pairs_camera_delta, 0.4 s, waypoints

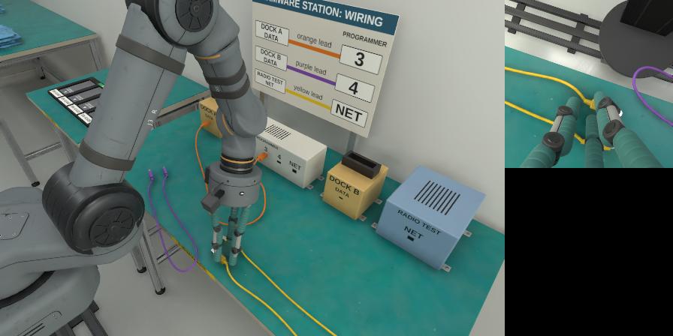R -55 184 697, -12 93 35, -94 0 -33, 22. Base. Camera 611, 0 -77 -64

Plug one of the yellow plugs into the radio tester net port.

position x=-9 y=+10 z=-5 rotation rx=+8.6 ry=+5.5 rz=-6.5 grip=+1
